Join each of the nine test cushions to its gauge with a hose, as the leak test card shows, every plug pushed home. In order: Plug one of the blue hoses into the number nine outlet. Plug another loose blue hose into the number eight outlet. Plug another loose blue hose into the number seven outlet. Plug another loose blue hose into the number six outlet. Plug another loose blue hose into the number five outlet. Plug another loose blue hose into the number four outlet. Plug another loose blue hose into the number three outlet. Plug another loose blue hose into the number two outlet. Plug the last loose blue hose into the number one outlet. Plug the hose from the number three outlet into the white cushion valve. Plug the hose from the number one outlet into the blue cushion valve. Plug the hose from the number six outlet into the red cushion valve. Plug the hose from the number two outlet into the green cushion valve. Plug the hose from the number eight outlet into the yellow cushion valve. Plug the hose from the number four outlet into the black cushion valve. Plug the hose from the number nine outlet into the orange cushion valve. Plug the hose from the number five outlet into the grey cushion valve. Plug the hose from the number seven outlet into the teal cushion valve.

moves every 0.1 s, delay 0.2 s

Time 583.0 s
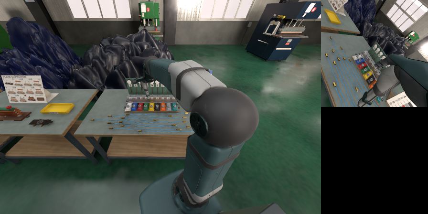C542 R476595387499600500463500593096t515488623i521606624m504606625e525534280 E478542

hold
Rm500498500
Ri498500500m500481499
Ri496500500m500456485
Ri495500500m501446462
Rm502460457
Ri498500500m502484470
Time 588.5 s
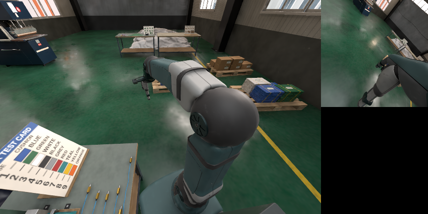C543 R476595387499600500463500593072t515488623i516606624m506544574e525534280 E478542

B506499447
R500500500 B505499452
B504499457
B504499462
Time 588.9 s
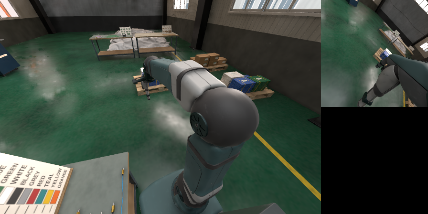C543 R476595387499600500463500593072t515488623i516606624m506544574e525534280 E478542

B503499468
R499500500 B502499474
B502499479
B502499484
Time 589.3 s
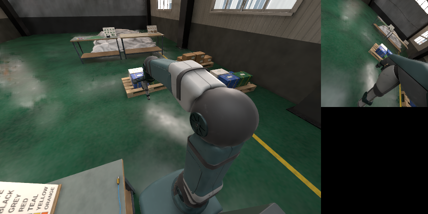C543 R476596387499600500463500593072t515488623i516606624m506544574e525534280 E478542

B501500491
B499500497
R500499499 B494500499
B487500500
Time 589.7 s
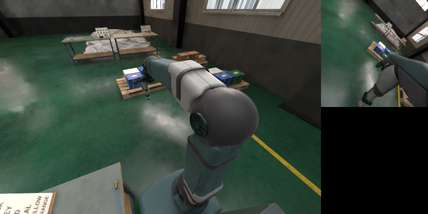C543 R476595387499600500463500593072t515488623i516606624m506544574e525534280 E478542

B478500498
B470500497
B462500495
B455500496
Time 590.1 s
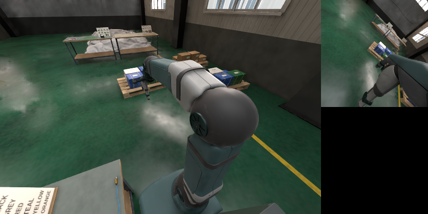C543 R476595387499600500463500593072t515488623i516606624m506544574e525534280 E478542

B448500496
B442500496
B437501496
B433501497
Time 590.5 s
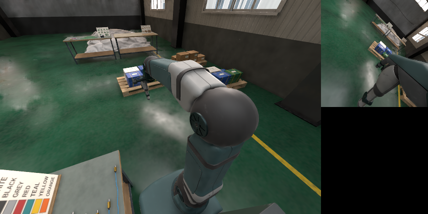C543 R476595387499600500463500593072t515488623i516606624m506544574e525534280 E478542

B430501498
R500500499 B427501499
B425501500
B425500501
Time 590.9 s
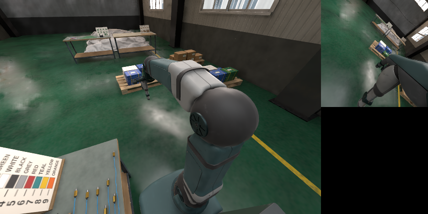C543 R476595387499600500463500593072t515488623i515606624m506544574e525534280 E478542

B426500501
B428500500
B431501499
B435500500
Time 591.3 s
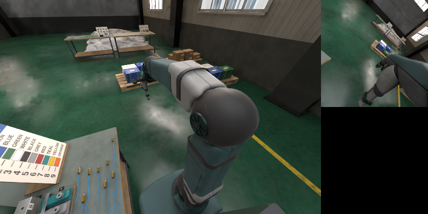C542 R476595387499600500463500593072t515488623i516606624m506544574e525534280 E478542

B439500501
B444500501
B450500500
B457500501
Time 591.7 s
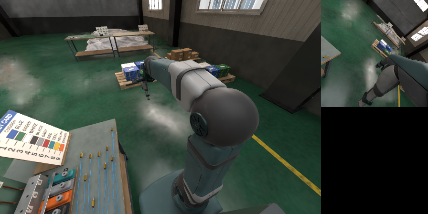C542 R476595387499600500463500593072t515488623i515606624m506544574e525534280 E478542

B465500500
B473500500
B481500500
B490500500
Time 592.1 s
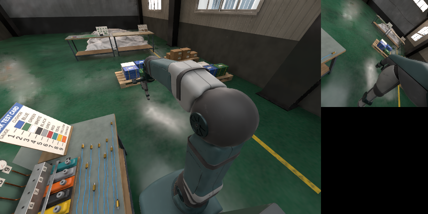C542 R476595387499600500463500593072t515488623i515606624m506544574e525534281 E478542

hold
hold
hold
hold
